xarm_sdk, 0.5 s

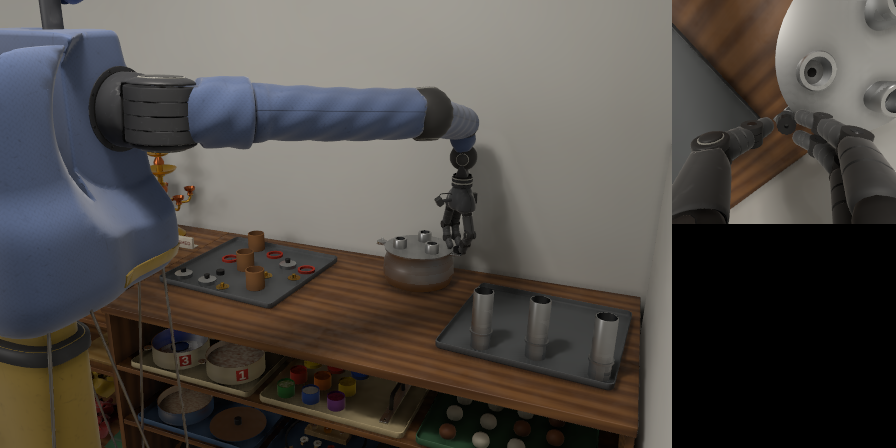R 933 -563 142, 0 0 -100, 69 72 0, 26, tips 0 -25 177, 15 23 178, -15 23 178. Base. Camera -838 -1066 823, 84 43 -32, 46 -89 -1
arm.set_servo_cartesian([932.5, -562.6, 141.8, 179.9, 0.2, 136.3])
arm.set_gripper_position(146)
arm.move_thumb(0.0, -25.3, 176.7)
arm.move_index(15.2, 23.4, 178.0)
arm.move_middle(-15.2, 23.2, 178.1)
base.move(0.0, 0.0, 0.0)

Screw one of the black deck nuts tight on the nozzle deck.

arm.set_servo_cartesian([935.0, -562.8, 142.2, 180.0, 0.2, 194.3])
arm.set_gripper_position(147)
arm.move_thumb(0.0, -25.5, 176.6)
arm.move_index(15.2, 23.8, 178.0)
arm.move_middle(-15.2, 23.3, 178.0)
